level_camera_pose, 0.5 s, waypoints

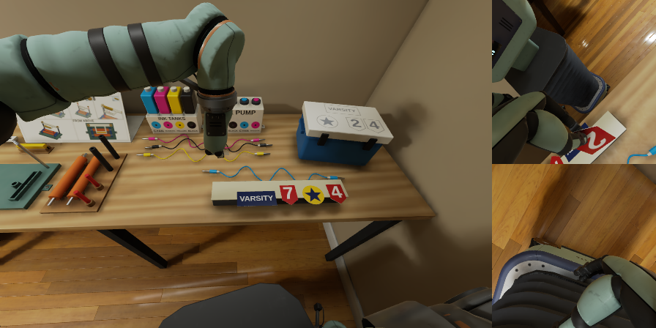R 205 945 -39, -88 45 14, 43 89 -18, 81, tips 13 -10 103, 18 89 104, 3 90 105. L -54 289 285, -2 89 46, -5 -47 88, 0, tips 13 -34 104, 14 -42 105, 6 -38 53. Base. Head -15 42. Camera 1348, 3 76 64, 100 -4 0
R551736240412545514543589482081t500500500i500500500m500500500 L486572321498589546495453588000t500500500i500500500m500500500 B500500500 E500500

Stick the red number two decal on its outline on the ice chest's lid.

Lt501492498i501508497m500500501 B506495480
